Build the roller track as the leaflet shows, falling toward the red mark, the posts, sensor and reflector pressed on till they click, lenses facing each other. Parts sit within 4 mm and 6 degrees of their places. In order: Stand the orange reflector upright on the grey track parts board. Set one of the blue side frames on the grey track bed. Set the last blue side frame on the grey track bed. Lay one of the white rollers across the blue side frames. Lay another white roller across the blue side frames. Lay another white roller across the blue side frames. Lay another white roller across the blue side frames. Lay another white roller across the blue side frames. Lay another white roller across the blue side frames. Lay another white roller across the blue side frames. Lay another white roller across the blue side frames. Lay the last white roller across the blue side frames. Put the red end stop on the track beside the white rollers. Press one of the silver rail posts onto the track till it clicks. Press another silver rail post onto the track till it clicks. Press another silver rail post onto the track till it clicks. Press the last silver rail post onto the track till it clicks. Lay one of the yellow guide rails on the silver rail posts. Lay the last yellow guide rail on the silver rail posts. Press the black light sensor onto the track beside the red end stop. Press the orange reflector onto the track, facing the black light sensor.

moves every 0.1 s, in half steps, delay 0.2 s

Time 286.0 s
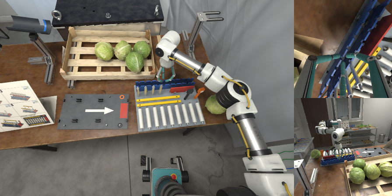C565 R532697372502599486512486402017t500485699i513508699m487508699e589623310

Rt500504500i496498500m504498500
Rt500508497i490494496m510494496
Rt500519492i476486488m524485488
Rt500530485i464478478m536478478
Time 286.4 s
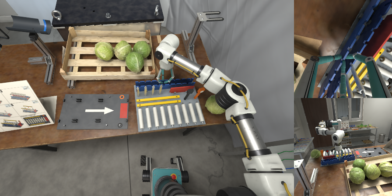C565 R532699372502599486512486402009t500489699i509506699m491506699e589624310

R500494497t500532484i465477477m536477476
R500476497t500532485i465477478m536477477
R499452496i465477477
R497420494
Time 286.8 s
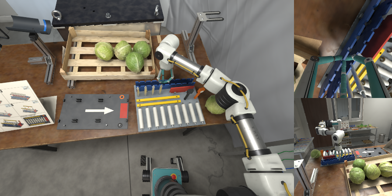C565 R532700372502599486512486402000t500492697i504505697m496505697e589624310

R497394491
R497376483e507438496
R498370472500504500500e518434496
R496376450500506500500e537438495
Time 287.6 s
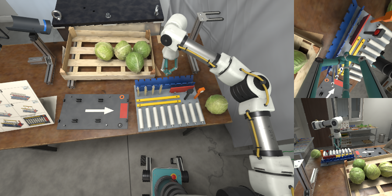C565 R531665362501599488508488401023t500511691i492483689m524499687e599605310

R497480425500510500500t500496502i494510501m489495503
R496492456t500495502i496511502m487497504
R497496477t500498501i493510500m490495503
Rt500493503i500514503m483499506
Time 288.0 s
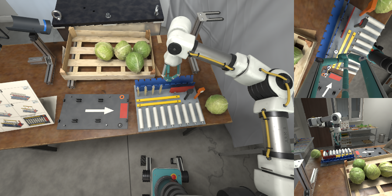C565 R531660350501599490503490401010t500505696i501487696m516502693e607600308

Rt500492503i501514503m482499506
hold
Rt500492503
hold
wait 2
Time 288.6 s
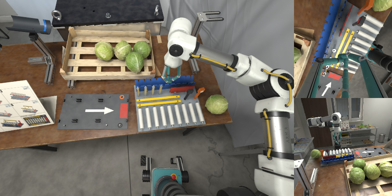C565 R531659348500599489502489401009t500505696i501487696m515502694e609600308

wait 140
R500498497
R501498496 B501502500
R504498493 B502503500
R506498492 B503504500
R509498489 B504505500
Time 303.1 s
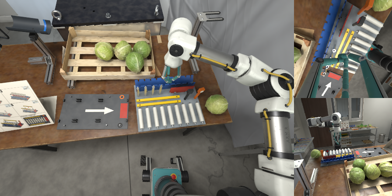C565 R531659348500599489502489401009t500505696i502487696m515502694e609600308

R513498487 B504507500
R514498486 B504508500
R516498485 B505508500
R520498483 B506509500
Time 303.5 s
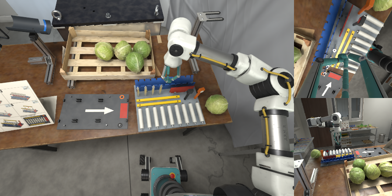C565 R531660348500599489502489401009t500505696i502487696m515502694e609600310

R524498482 B507510500
R526498480 B507510500
R524498479 B507511500
R529498478 B508512500
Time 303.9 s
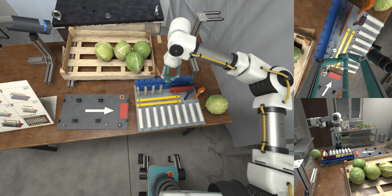C565 R530659349500599489502489401009t500505696i502487696m515502694e609600311

R529498478 B509512500
R530498476e535498491 B509513500
R531498475e538496488 B508513500
R531498475 B508514500
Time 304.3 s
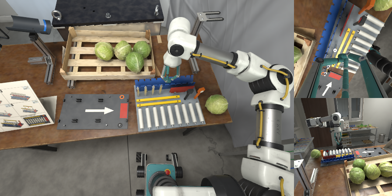C565 R530660349500599489502489401009t500505696i502487696m515502694e610601314

R533498474 B509514501
R533500474 B510514500
R533498474 B509514500
R533498474 B509514500
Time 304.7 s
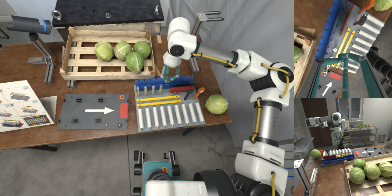C565 R530660349500599489502489401009t500505696i502487696m515502694e611600316

R533496474 B509513500
R531498475 B509513500
R531498475 B508513500
R530498476 B508513500
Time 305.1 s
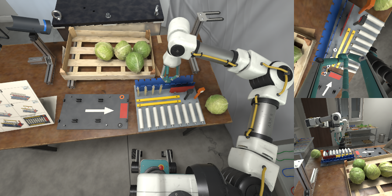C565 R530660349500599489502489401009t500505696i502487696m515502694e611601317

R527498476 B508512500
R527498479 B508512500
R527498479 B507511500
R524496479 B507510500
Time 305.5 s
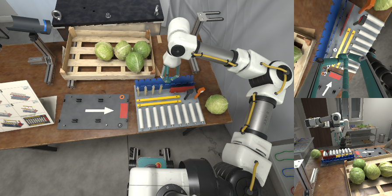C565 R530660349500599489502489401009t500505696i502487696m515502694e612601318

R521498479e528498483 B506509500
R520498483 B505508500
R519498485 B505508500
R517496486 B505507500
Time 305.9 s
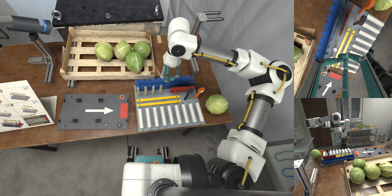C565 R530660349500599489502489401009t500505696i502487696m515502694e612601318

R513498487 B504506500
R509498489 B503504500
R507498490 B502503500
R506498494 B501502500
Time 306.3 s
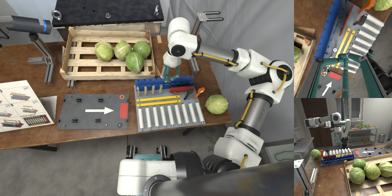C565 R530659348500599489502489401009t500505696i502487696m515502694e612601319

hold
hold
R499498496
hold
hold
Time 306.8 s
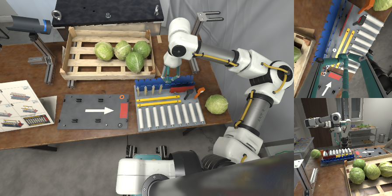C565 R530659348500599489502489401009t500505696i502487696m515502694e612601318

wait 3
R497498520497500500500
R497498545494498500500i502512503m483500506
R493500582487494498500t500488504i506514504m479502506e450492529
R493504607480492497500t500481504i512518504m472506506e423476539
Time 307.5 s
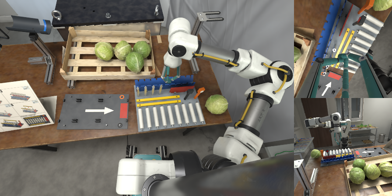C565 R530659349500599489502489401009t500505696i502487696m515502694e612601318

R491516623476490495500t500476503i516520503m468508506e399472545
R493536624476490495500t500479502i512519502m475509505e385496551
R495572603475490494500t500493500i505508500m491503501e382516548
R496600579476490493500m497500500e388540543
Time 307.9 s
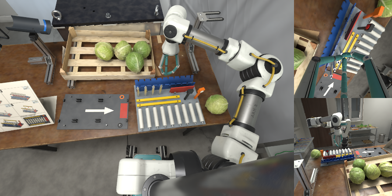C565 R530660364502597478506478403012t500487700i513503700m492507699e601599325

R497616551477490494500e399558537
R497618531480490494500e408572531
R498600516484492496500e430566520
R497576506490496496500
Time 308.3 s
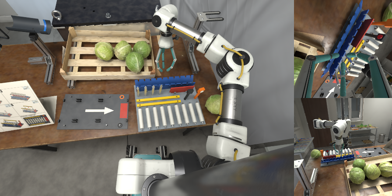C565 R529677380507592461511461409028t500480700i518510700m483510700e577606334

R499542501
hold
R500504497
hold
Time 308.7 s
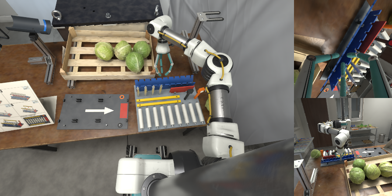C565 R529689381510589455512455412028t500480700i518510700m483510700e571613335

hold
hold
R500510489499498501500
R500522480497498500500
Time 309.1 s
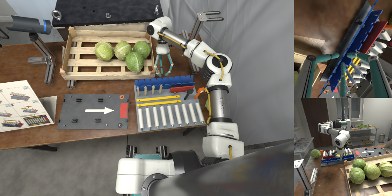C565 R530690381510589456512455412028t500480700i518510700m483510700e572613335

R502532473494500500500
R502534473t500503500i497498500m503498500
R502530476496500499500t500505500i495497500m504497500
R502524479496500499500t500501500i499499500m502499500
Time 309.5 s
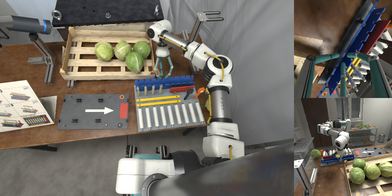C565 R530694378510588454513453413027t500480700i518510700m483510700e573615335

R500514486t500509497i489494496m511493496
R500506492t500501500i499499500m502499500
Rt500507498i492495497m508495497
Rt500515495i483490493m517490493
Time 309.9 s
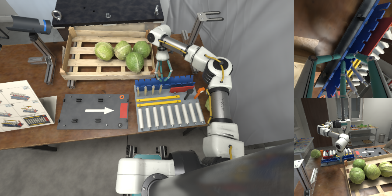C565 R530698375511587452513451414009t500487698i509505698m491505698e575618335

Rt500528488i467481482m532481482
Rt500532485i465479479m535479478
hold
Rm535478478
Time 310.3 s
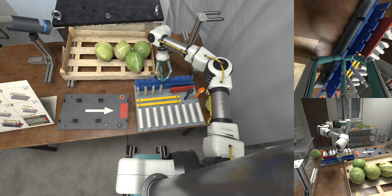C565 R531698375511587452513451414001t500491697i503504696m496504696e575618335

hold
hold
R497484503
R496470507e483486503
R494456511i466478479e480480503
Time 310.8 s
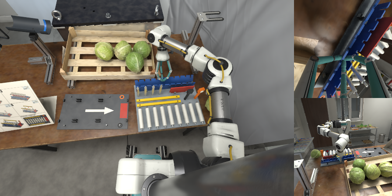C565 R531698375511587452513451414001t500491697i503505696m496505696e575618335

R494452511e477478503
R494452511
R496456513
R497466506
